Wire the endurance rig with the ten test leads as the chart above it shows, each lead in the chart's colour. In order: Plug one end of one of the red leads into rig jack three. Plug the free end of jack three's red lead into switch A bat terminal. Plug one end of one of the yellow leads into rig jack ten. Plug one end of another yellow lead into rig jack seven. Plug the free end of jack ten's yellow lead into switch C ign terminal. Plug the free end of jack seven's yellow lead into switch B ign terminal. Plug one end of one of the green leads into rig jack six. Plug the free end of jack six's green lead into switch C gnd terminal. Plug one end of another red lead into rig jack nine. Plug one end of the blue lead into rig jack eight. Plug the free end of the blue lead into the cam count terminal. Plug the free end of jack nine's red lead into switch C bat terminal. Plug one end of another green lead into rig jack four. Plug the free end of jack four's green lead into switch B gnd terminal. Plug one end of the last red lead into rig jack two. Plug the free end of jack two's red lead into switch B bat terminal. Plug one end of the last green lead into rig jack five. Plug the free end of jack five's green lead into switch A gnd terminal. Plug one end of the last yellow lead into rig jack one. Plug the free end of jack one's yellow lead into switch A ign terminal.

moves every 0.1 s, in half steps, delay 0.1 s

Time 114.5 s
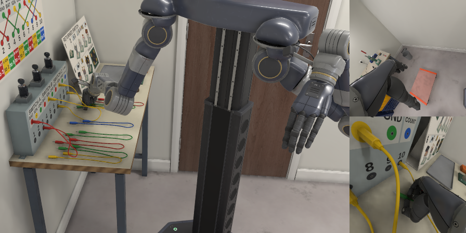C530 R400722646472596492470499595006t518532606i518562607m506544575r490540565l479539559e457662557 L582619442500600500558500582096t515512623i521394624m504394625r487393622l472396602e640629482

Rr500500501
Rr500500501
Rt500499501i499501501
Rm501499500r500500501
hold
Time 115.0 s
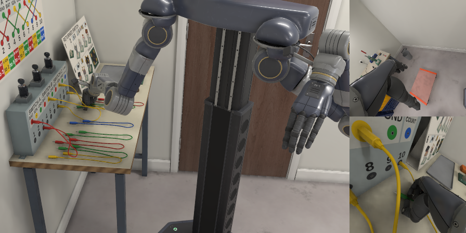C530 R400722646472596492470499595007t518532606i518563608m506544575r490540566l479539560e457662557 L582620442500600500558500582096t515512623i521394624m504394625r487393622l472396602e640629482

Rm500499499
Rm500499499r500500501
Rt500499501
hold
hold
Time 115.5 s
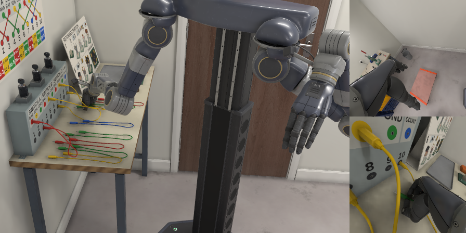C530 R400722646472596492470499595006t518532606i518563608m507543574r490540566l479539560e457662557 L582619442500600500558500582096t515512623i521394624m504394625r487393622l472396602e640629482

hold
Rr500501501
Rt500504501i501495500
hold
Rt500504500i501495500m500501500r500499500
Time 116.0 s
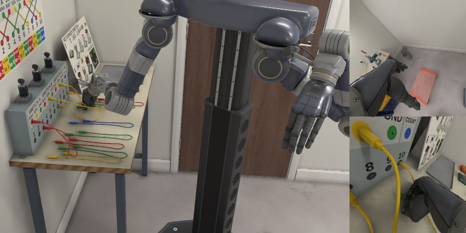C530 R400722646472596492470499595002t518534606i518559608m507543574r490540566l479539560e457662557 L582620442500600500558500582096t515512623i521394624m504394625r487393622l472396602e640629482

Ri500495500
Rt499502500i500495500r499500500
Ri500495500
Rt499498500i500499500
Rt500502499i501497498m500500499r501500499l500500499
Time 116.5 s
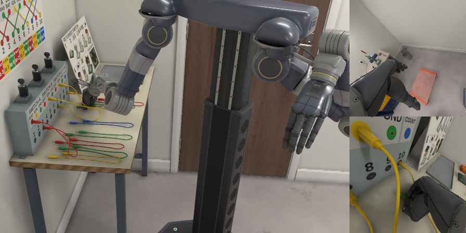C530 R400722646472596492470499595000t518535606i519554608m507544574r489540566l479539560e457662557 L582619442500600500558500582096t515512623i521394624m504394625r487393622l472396602e640629482

R501508498498498499500t500505498i501494497m500500497r501500497l500500497
Rt500506498i501494497m500500497l501500497
Rm500500497r500500497
Rt500506497i501495497m500500497r500500497l501501498
Rm500500497l501500498
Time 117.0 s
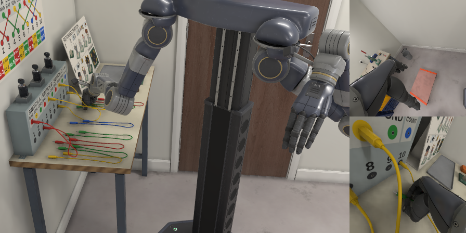C530 R400722646472596491469500595000t518536606i519553607m507543569r490540562l479540556e457663557 L582619442500600500558500582096t515512623i521394624m504394625r487393622l472396602e640629482

Rm500500497r500500497l500500498
hold
R502498501m500500497r500500497l500500498
R502482501
R500464500m500500497r500501498l500501498e491494491
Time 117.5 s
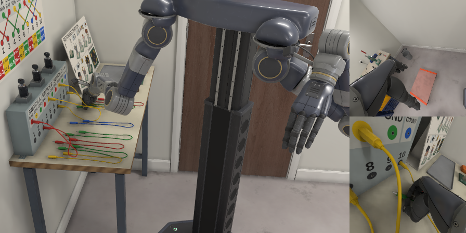C530 R400721646473596491469500595000t517537605i519552607m507544565r491540558l479540553e457663557 L581619442500600500558500582096t515512623i521394624m504394625r487393622l472396602e640629482

R500452500t501504499i501496499m500501498
R500448500499502502500t501502499i501498499r499502499l500501499
R502450501499504502500i500497499m500500501r499501500l500500501
R502450501499504502500m500500502r500501501
R499450502499504502500t500503499m500500502r500500502
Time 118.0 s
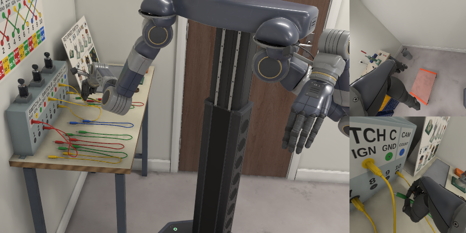C530 R400707646471595491472500596000t517536606i519553608m507544565r490542558l478541553e454661554 L581619442500600500558500582096t515512623i521394624m504394625r487393622l472396602e640629482

R499450502499506502500
R502450501499506502500
R502450501499506502500
R502452501499506502500
R499452497501506503500
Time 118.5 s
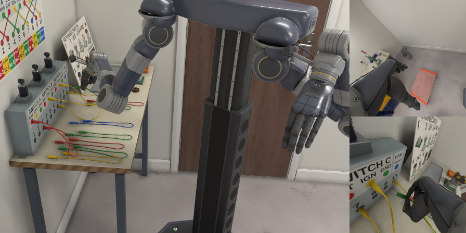C530 R400693646469595493477500597000t517536606i519553608m507545566r490542559l478541553e450658553 L581619442500600500558500582096t515512623i521394624m504394625r487393622l472396602e640629482

R498452490500506504500e482486487
R496462480498506504500m500500501l501500501e489488480
R493480466499506502500e506498472
R493492457499506502500
R493498453499506502500
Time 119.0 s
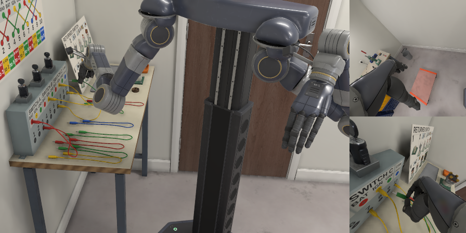C530 R398685639466594495483499599000t517536606i519553608m507544566r490542559l479541554e450657546 L581619442500600500558500582096t515512623i521394624m504394625r487393622l472396602e640629482

R493500453499506502500
R491500452499506502500
R491500452499506502500
R491504452499506502500
R490506454499506502500
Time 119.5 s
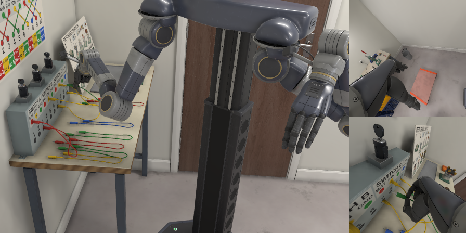C530 R396685625463593497489499599000t517536606i519553608m507544566r490542559l479541554e458658536 L581619442500600500558500582096t515512623i521394624m504394625r487393622l472396602e640629482

R492510455499504502500
R492518459499504502500
R493528466499506502500
R496538476497506501500e518496480
R498544486499506502500e515498487
